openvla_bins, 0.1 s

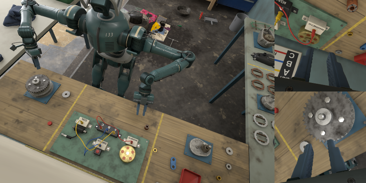R -636 -161 987, -8 81 58, -72 -45 53, 26. L 20 125 903, -16 93 33, 99 15 6, 26. Base. Camera 1039, 10 -50 -86

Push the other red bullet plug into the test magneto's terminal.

done
